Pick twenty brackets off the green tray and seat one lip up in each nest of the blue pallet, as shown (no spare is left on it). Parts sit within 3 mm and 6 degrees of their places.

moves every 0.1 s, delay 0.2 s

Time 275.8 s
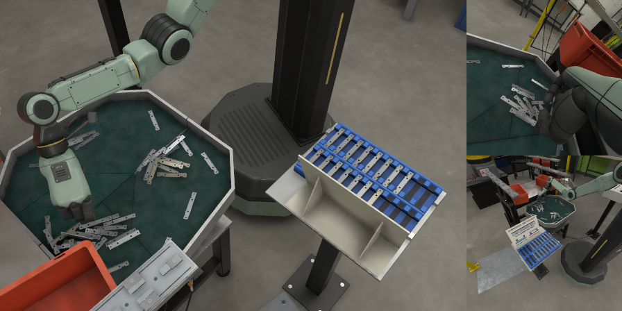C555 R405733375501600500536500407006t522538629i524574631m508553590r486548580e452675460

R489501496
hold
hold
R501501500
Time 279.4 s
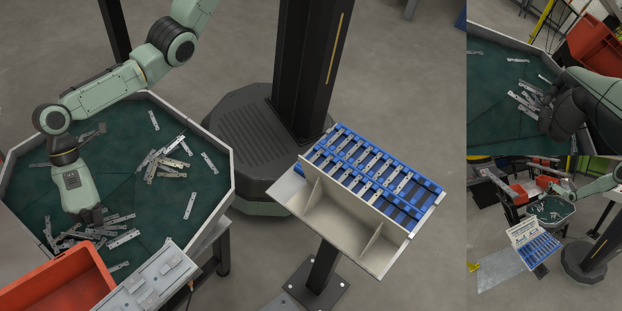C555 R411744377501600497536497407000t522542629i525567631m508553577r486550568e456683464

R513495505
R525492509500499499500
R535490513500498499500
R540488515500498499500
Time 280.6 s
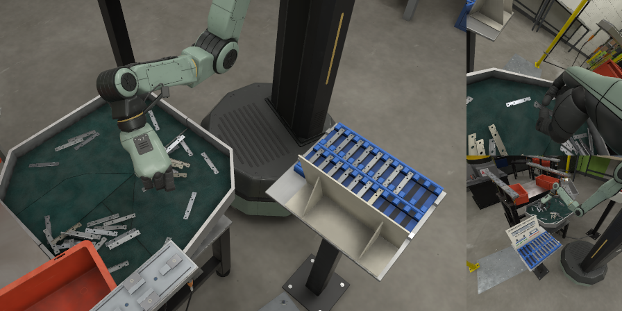C555 R454730393504600498545496411000t522542629i525567631m508554576r486552567e482705481

R551492519501495497500
R551493519501495497500
R550495519501495498500
R550497519501495498500
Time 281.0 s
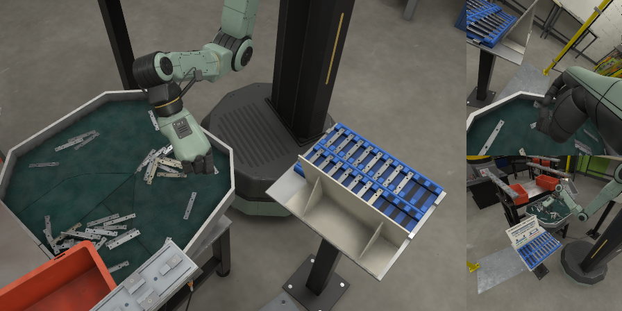C555 R477726402506600499551496414000t522542629i525567631m508554576r486552567e493711489

R551497518502495498500
R551497518502494498500
R551498517501494498500
R552498514501495498500
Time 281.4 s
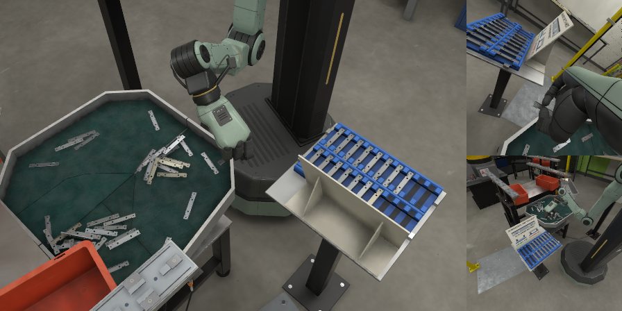C555 R502724412507600501559497419000t522542629i525567631m508554576r486552567e504714499

R553498509501495498500
R554498504501495498500
R554498497501495498500
R553498491500495498500
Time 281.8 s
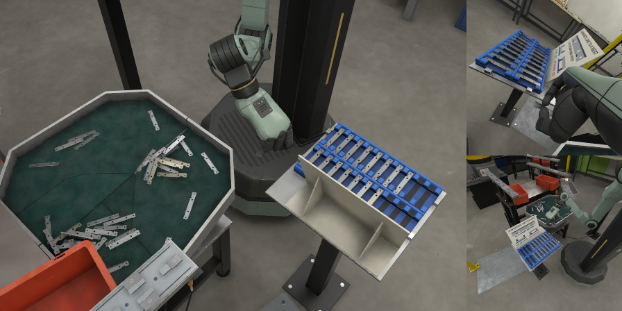C555 R525723417508600504564498424000t522542629i525567631m508554576r486552567e509715504

R551499484500496498500
R549499478500496498500
R546499471500495498500
R543499466500496498500
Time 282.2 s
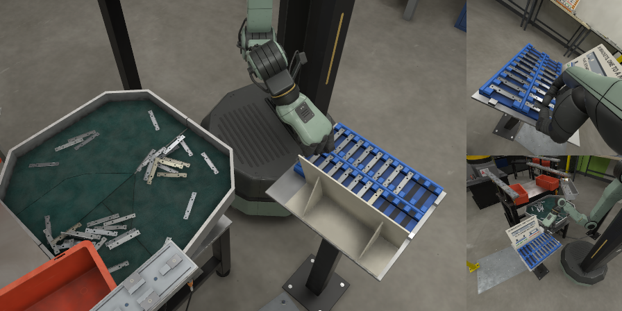C555 R545722412509599505569498428000t522542629i525567631m508554576r486552567e512715500

R541499464500496498500
R540499463500496498500
R538499463500497498500
R536500464500498498500
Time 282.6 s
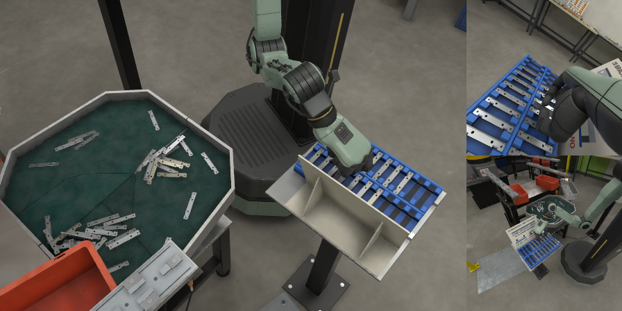C555 R567722395510599508574498433000t522542629i525567631m508554576r486552567e519709480

R532504468500498498500
R527509474
R520513481499500499500
R514515486
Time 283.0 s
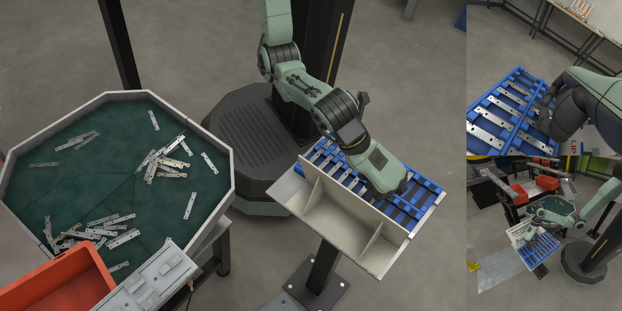C555 R580724383511599510577498436000t522542629i525567631m508554576r486552567e524704470

R507510492
R502504497t503506497
R500500499499500499500
hold
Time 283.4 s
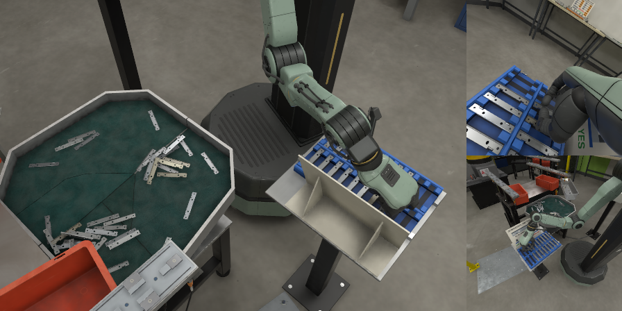C555 R585729378512599510577497436000t522542629i525567631m508554576r486552567e527701466

hold
R500500500498502502500
R500500500496505504500
R500502501496504503500
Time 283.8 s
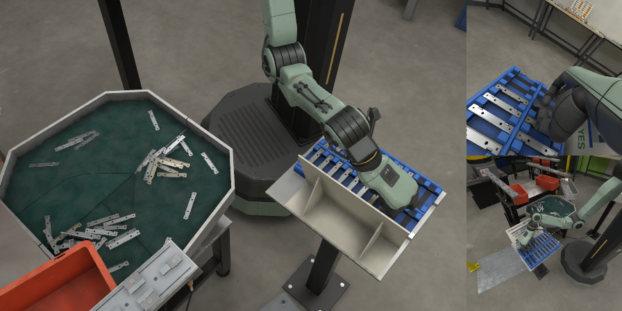C555 R585729378512599509576496435000t524542629i525567631m508554576r486552567e527701466

R500507501
R500508500
R500507500
R500504500
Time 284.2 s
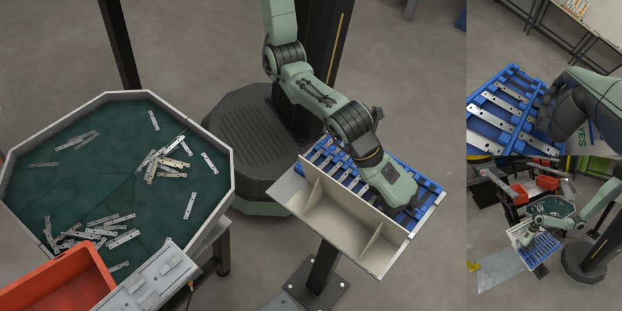C555 R585731378509600504573496432000t524542629i525567631m508554576r486552567e528703469

R500503500t500506497i501496497
R500503500t500502499i500498499
R500503501t500499500i500499500
Ri500501500
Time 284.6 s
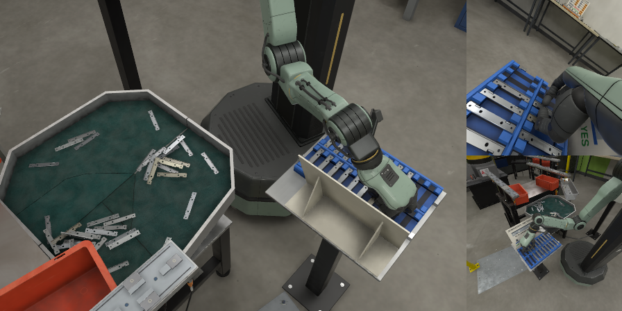C555 R585732378509600504574496432000t524542629i525568631m508554576r486552567e527703470

Rt500498501
Rt500498501i500502500
Rt500496501i499503500
Rt500494501i499504500
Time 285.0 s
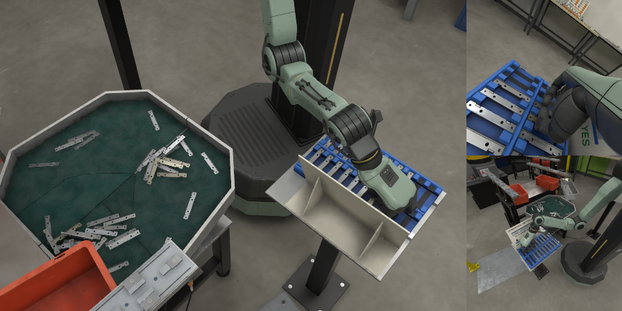C555 R585732378509600504574496432001t524542628i525568631m508554576r486552567e527703470

Ri499504500
Rt500494501i500502500
Rt501495501i501500500
Rt501495502
